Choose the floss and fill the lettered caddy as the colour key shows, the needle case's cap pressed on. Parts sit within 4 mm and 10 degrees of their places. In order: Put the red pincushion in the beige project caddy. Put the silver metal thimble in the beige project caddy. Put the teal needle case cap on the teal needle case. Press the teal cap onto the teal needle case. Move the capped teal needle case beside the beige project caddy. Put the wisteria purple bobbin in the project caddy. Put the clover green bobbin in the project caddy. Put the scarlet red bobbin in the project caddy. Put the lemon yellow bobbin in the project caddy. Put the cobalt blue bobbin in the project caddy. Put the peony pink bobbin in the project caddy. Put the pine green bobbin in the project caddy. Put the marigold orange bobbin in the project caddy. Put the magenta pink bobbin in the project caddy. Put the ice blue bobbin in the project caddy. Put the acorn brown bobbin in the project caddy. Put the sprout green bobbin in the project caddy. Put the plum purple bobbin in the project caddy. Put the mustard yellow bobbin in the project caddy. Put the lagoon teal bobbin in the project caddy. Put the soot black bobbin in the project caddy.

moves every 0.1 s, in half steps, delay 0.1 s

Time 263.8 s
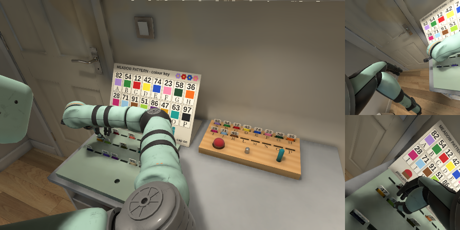C537 R418641418500600500540500591013t512527604i520552605m505552605e479591369 L382571363500600500536500407080t513510603i518411604m503410605e325528304

hold
hold
hold
R504508498
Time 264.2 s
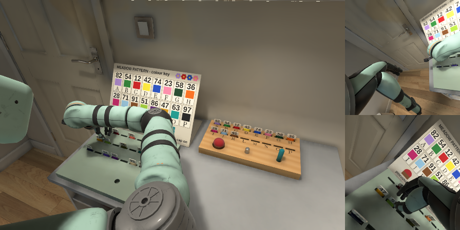C537 R419641418500600500541500591013t512527604i520552605m505552605e480591370 L382571363500600500536500407080t513510603i518411604m503410605e325528304

R504518498t500503500i500499500m500498500
R504518498t500505500i500496500m500495500
R502512498
R502506498t500505500i500496500m500495500
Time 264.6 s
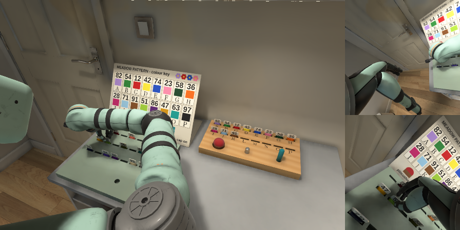C537 R419645418500600500541500591007t512530604i520550605m505550605e480593369 L382571363500600500536500407080t513510603i518411604m503410605e325528304

Rt500504500i500496500m500495500
R500498496t500504500i500496500m500495500
Rt500504500i500496500m500496500
R502498498t500501500m500499500
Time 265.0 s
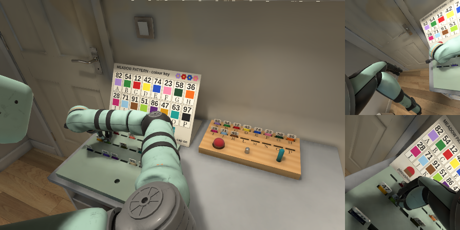C537 R419645418500600500540500591000t512533605i520546605m505545606e480594369 L382571363500600500536500407080t513510603i518411604m503410605e325528304

R502496498t501508497i499498499m500497498
R502484498t502515494i498495498m499494496
R502468498t502520491i498493496m499491494
R500450498t502518492m499491495
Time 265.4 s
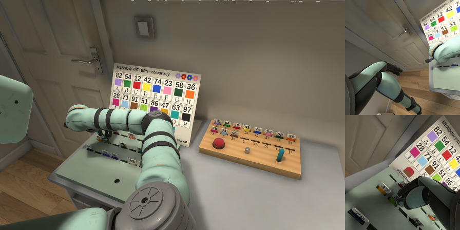C537 R419644418500600500540500591000t513535604i520545605m505544605e480594369 L382571363500600500536500407080t513510603i518411604m503410605e325528304

R504436494i498491496
R525436486
R550448477i497492497
R577464467
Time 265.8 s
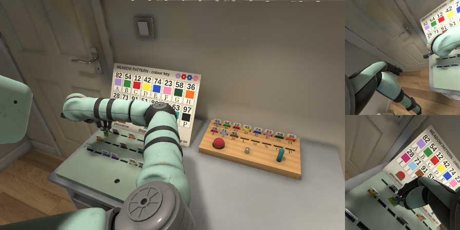C537 R423631416500600500540500591000t513536604i520544605m505544605e483587370 L382571363500600500536500407080t513510603i518411604m503410605e325528304

R597480461
R605490459
R607496461498502498500
R609498466
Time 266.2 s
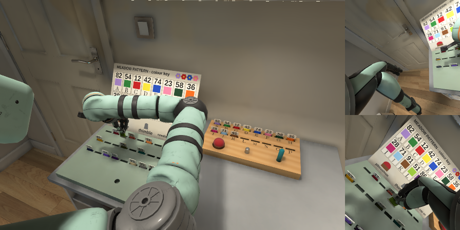C537 R443628408499600501540499592000t512536604i519545605m505544605e504582368 L382571363500600500536500407080t513510603i518411604m503410605e325528304

R608498470
R610498474
R610498478
R612500482
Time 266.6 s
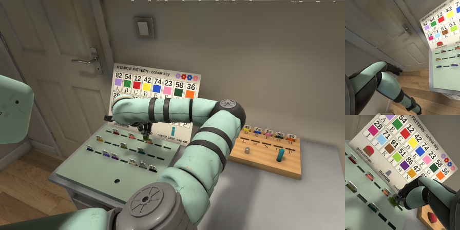C537 R467628402500600501541499591000t512536604i519545605m505544605e526580358 L382571363500600500536500407080t513510603i518411604m503410605e325528304

R611498486
R611498490
R609496494
R610496498
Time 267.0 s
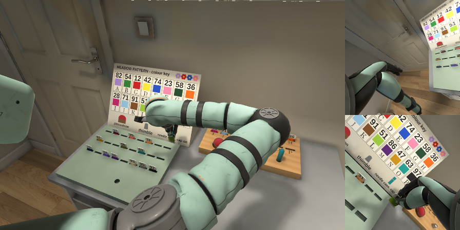C537 R491628399500600500541500591000t513536604i519545605m505544605e544576342 L382571363500600500536500407080t513510603i518411604m503410605e325528305

R610496502
R608496506
R608496510t501517493
R609496514500502500500
